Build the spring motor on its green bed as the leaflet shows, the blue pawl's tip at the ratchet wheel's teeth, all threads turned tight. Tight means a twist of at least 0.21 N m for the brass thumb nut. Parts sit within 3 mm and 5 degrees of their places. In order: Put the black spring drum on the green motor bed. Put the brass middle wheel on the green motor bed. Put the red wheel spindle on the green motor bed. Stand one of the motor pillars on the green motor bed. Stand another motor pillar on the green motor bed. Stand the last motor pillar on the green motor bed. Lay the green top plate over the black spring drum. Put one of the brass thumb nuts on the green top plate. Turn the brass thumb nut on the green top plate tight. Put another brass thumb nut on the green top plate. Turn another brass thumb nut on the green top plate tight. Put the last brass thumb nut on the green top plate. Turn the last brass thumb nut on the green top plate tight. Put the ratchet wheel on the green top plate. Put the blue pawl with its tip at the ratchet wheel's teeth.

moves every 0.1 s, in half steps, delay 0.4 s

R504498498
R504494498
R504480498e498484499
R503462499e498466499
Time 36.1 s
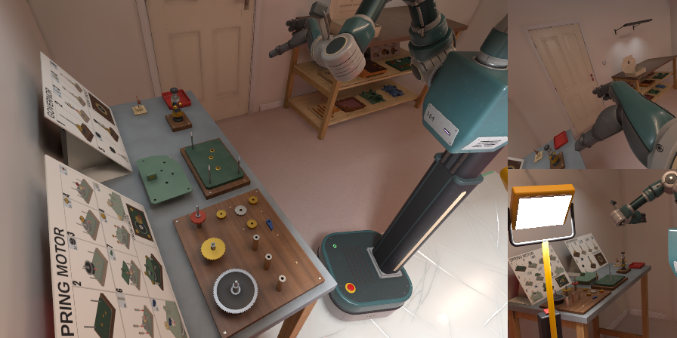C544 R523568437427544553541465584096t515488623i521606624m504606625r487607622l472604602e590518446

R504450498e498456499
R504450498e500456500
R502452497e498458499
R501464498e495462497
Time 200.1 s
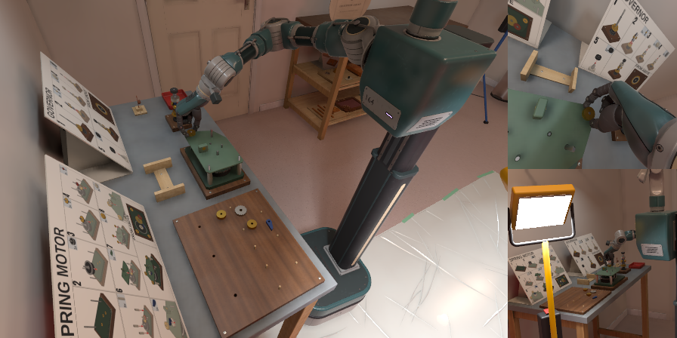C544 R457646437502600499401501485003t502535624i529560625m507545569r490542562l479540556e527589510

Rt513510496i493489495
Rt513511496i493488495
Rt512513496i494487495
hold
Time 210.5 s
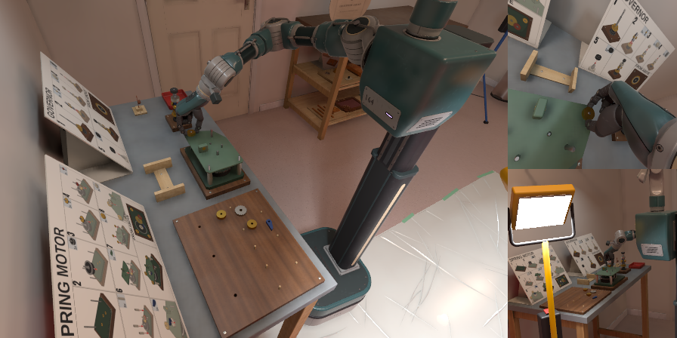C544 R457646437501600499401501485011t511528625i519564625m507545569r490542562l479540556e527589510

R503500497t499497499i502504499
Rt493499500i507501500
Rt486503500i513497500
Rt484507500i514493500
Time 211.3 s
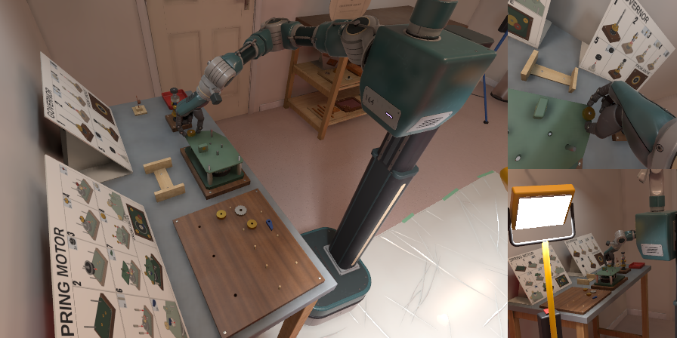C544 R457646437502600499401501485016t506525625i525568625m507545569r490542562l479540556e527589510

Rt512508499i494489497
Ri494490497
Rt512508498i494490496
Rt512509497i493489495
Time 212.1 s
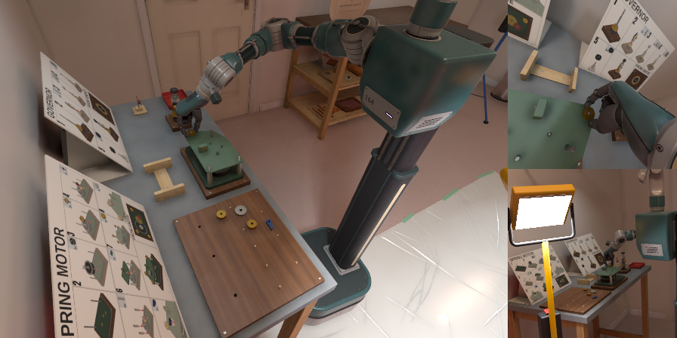C544 R457646437501600499401501485006t504532625i528561626m507545569r490542562l479540556e527589510

Rt509515496
Rt502499500i497501500
Rt501496499i499504500
Rt499496499i500505500
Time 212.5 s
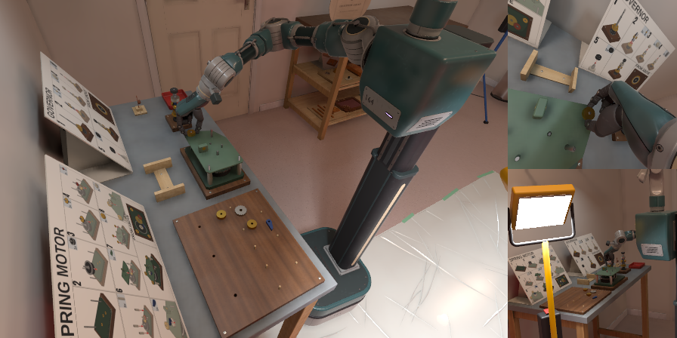C544 R457646437501600499401501485011t512528625i519564625m507545569r490542562l479540556e527589510

Rt495498500i505503500
Rt489501500i511499500
Rt485505500i515494500
Rt487507500i513493500
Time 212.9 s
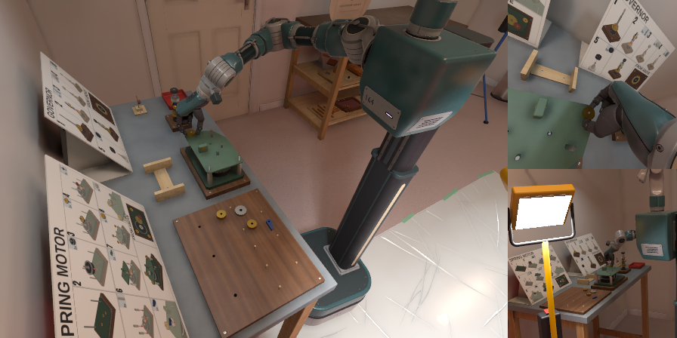C544 R457646437502600499401501485016t516525624i515567625m507545569r490542562l479540556e527589510

Rt495509500i505492499
Rt504512499i496489498
Rt510515498i492486496
Rt512509499
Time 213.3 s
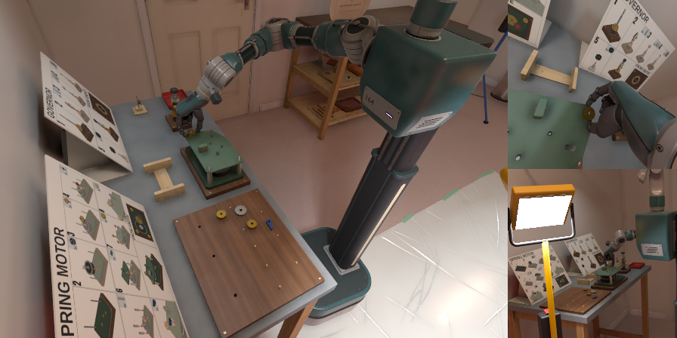C544 R457646437502600499401501485014t503526624i528566625m507545569r490542562l479540556e527589510

Ri494490496
Rt512508499i494490496
Rt511509498i493490496
Rt512510497i493489496
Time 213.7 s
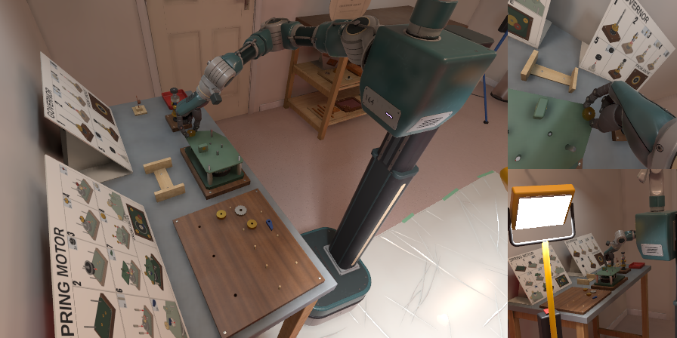C544 R457646436502600499401501485002t502535624i529560625m507545569r490542562l479540556e527589510

Rt512511496i493488495
Rt512512495i494488495
Rt511514495
Ri497486496
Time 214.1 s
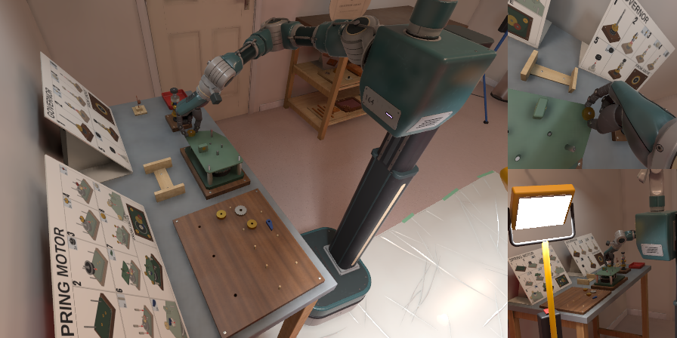C544 R457646437501600499401501485007t506531625i525562626m507545569r490542562l479540556e527589510

Rt503500500i497501500
Rt501497500i498503500
Rt501495500i500505500
Rt498497500i503503500
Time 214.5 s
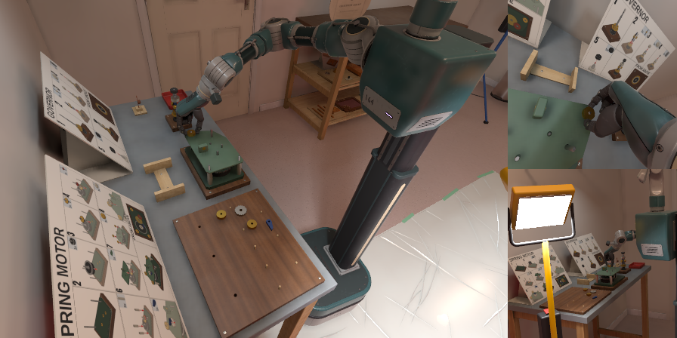C544 R457646437502600499401501485012t513528624i518564625m507545569r490542562l479540556e527589510

Rt491500500i508501500
Rt485504500i513496500
Rt485507500i514493500
Rt492508499i509492499
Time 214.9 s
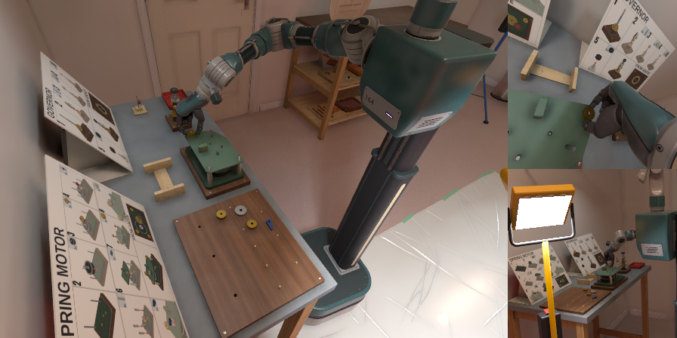C544 R457646437502600499401501485017t516524625i515568625m507545569r490542562l479540556e527589510

Rt501511499i500490498
Rt509514499i494487497
Rt510514498i492486496
Rt511508499i493489497
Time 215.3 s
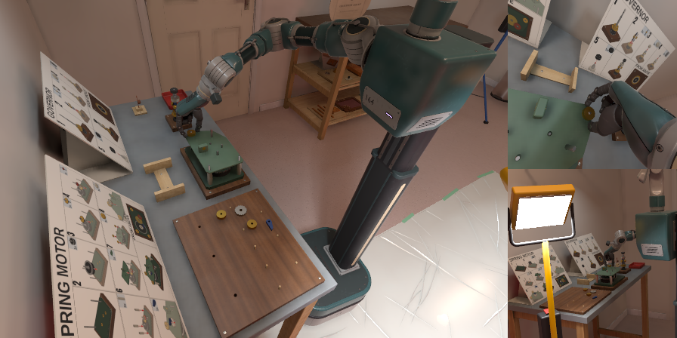C544 R457646437502600499401501485012t500528625i530564626m507545569r490542562l479540556e527589510

Rt512508499
Rt513508498
Rt512509497i493489495
Rt512510497i493489495
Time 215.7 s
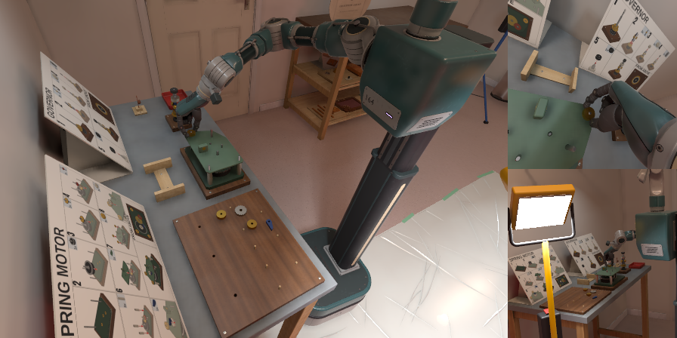C544 R457646436502600499401501485002t502535624i529560625m507545569r490542562l479540556e527589510

Rt512512496i492488495
Rt512513496
Ri496487495
hold
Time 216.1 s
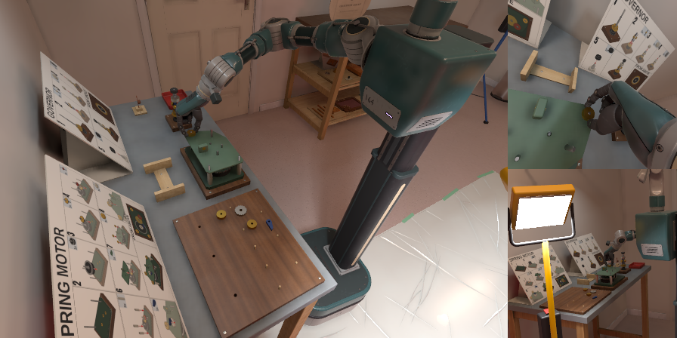C544 R457646437501600499401501485007t506531625i526562626m507545569r490542562l479540556e527589510

Rt503498500i497502500
Rt502495500i499505500
Rt501496500i501505500
Rt495498500i506502500
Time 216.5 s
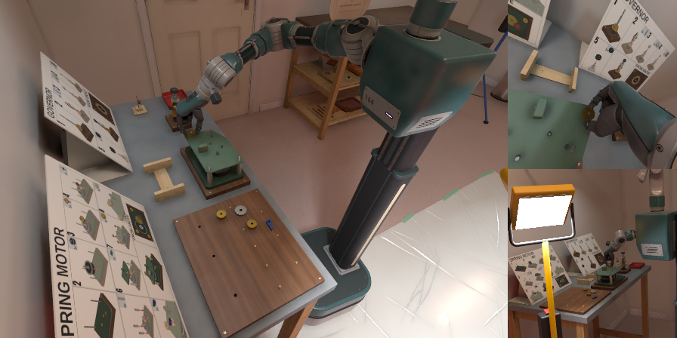C544 R457646437501600499401501485012t514528625i517564625m507545569r490542562l479540556e527589510

Rt488502500i512498500
Rt484506500i514494500
Rt488508499i511492499
Rt497510499i503491499
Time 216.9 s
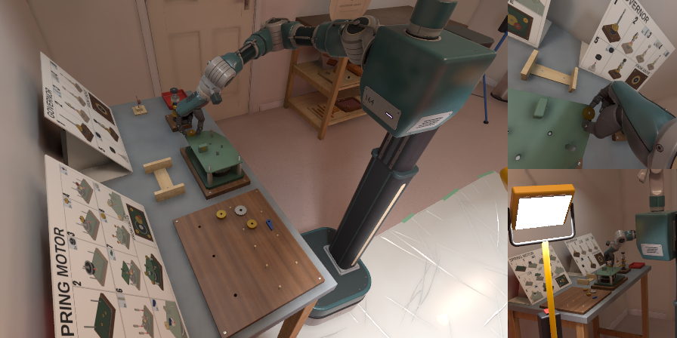C544 R457646437502600499401501485018t516524625i516569625m507545569r490542562l479540556e527589510

Rt506513499i496488498
Rt510514498i492486496
Rt512508500i493489497
Rt512508499
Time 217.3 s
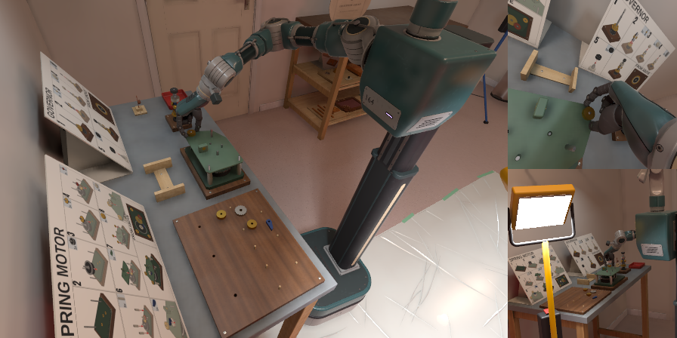C544 R457646437502600499401501485011t500528625i530564625m507545569r490542562l479540556e527589510

Ri494490496
Rt513508497i494489495
Rt514509497i493489495
Rt515510497i493489495
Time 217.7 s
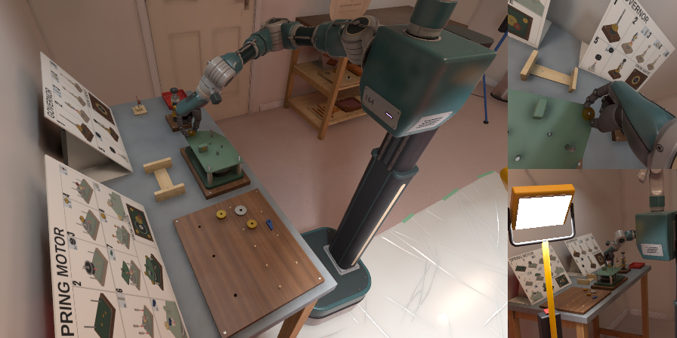C544 R457646437501600499401501485002t502535624i529560625m507545569r490542562l479540556e527589510

Rt515511497i493488496
Ri494487496
Rt513512496
Rt508497500i496501499
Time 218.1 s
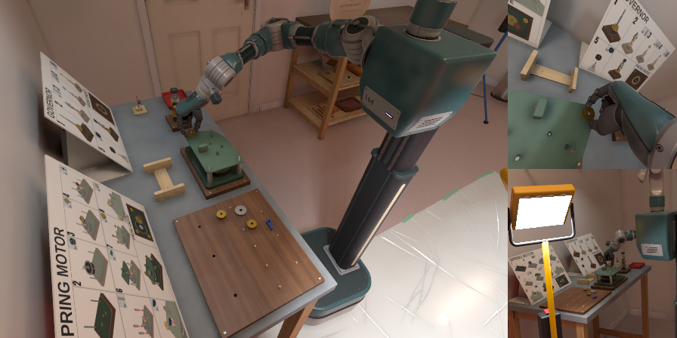C544 R457646437501600499401501484007t504532624i524562625m507545569r490542562l479540556e527589510

Rt507494500i498504499
Rt507494501i499505500
Rt500497500i504503500
Rt491500500i510500500
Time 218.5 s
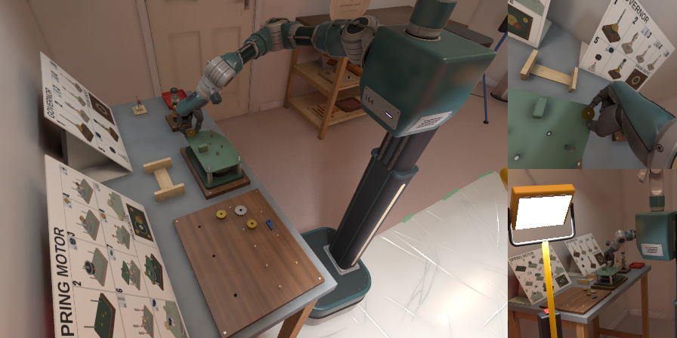C544 R457646437501600499401501484010t509530624i516564626m507545569r490542562l479540556e527589510

Rt485505500i514495500
Rt486507500i514493500
Rt493509500i506492500
Rt503511499i499489498
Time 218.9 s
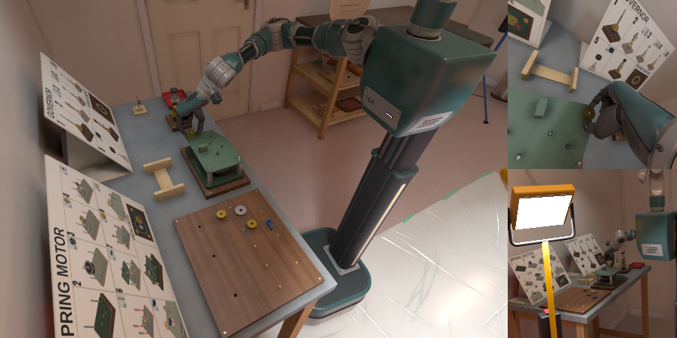C544 R457646437502600499401501485018t514524624i517569625m507545569r490542562l479540556e527589510

Rt510514498i493486496
Rt512509499i493488496
hold
Rt511508499
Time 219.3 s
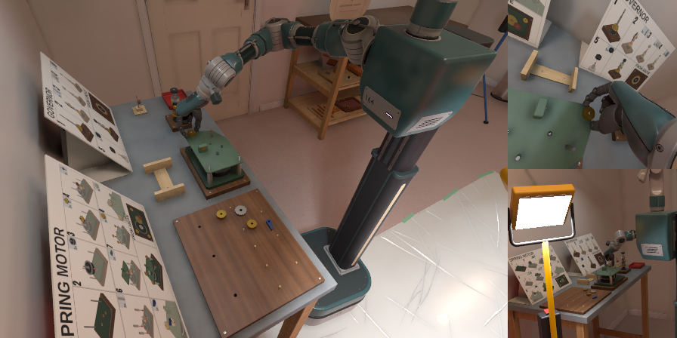C544 R457646437502600499401501485007t499531624i531562625m507545569r490542562l479540556e527589510

Ri494490496
Rt511509498
Rt512509498i494489496
Ri494489496
Rt513510498
hold
Rt504498500i498501499
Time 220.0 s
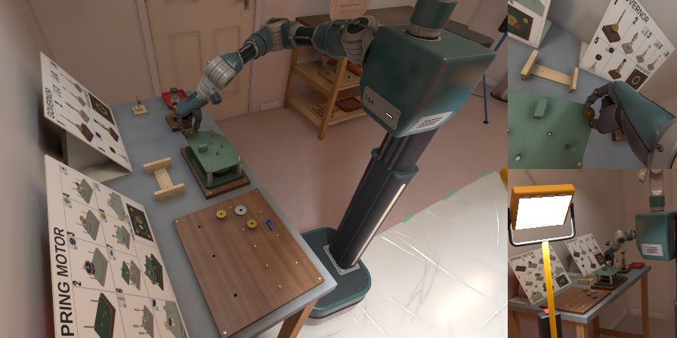C544 R457646436502600499401501484005t503533624i527561625m507545569r490542562l479540556e527589510

Rt503496500i500503499
Rt502494500i501505499
Rt500496500i502503500
Rt496499500i504500500
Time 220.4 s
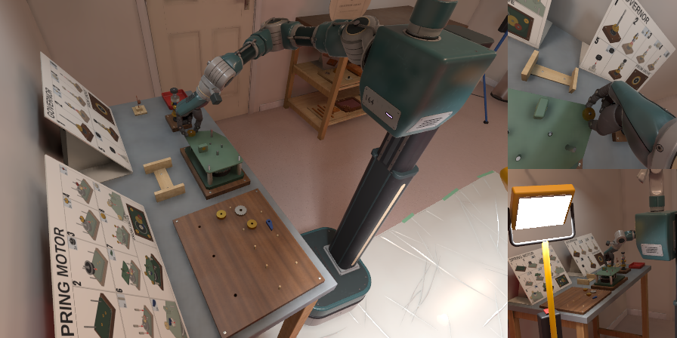C544 R457646436501600499401501484007t504532624i524562626m507545569r490542562l479540556e527589510

Rt494503500i506497500
Rt493505500i507495500
Rt496506500i504494500
Rt502508500i498492499
